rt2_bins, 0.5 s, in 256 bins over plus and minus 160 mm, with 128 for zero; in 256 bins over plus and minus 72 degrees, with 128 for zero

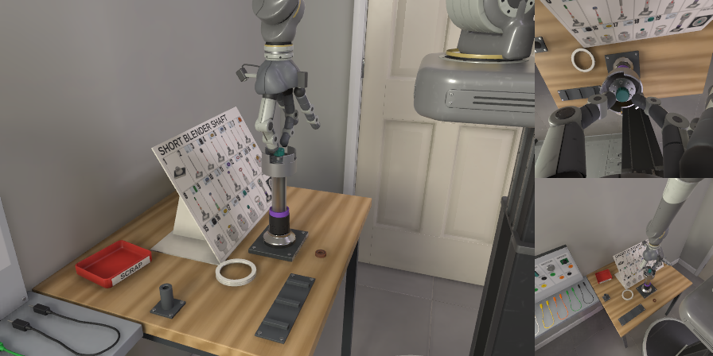R 442 27 1047, 0 0 -100, -20 -98 0, 25, tips 0 -25 175, 30 125 157, 0 23 178, -30 123 159. Base. Camera 142 885 1326, 33 -86 -38, -94 -35 -1

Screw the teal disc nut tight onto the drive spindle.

0 127 128 119 128 128 131 245 128 128 128 128 128 128 128 123 128 128 127 128 128 128 128
